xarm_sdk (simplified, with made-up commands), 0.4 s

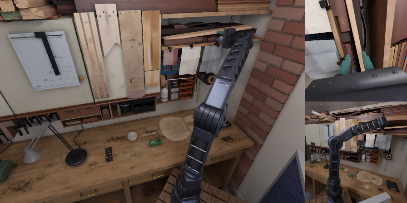R 230 -696 909, 72 -70 -4, 8 3 100, 33. Camera 61 489 1138, 41 -72 -56, -87 -49 -1
arm.set_servo_cartesian([229.9, -696.4, 909.3, 92.2, 4.5, 45.9])
arm.set_gripper_position(257)

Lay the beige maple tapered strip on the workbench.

arm.set_servo_cartesian([224.0, -707.7, 918.0, 89.8, 3.3, 45.9])
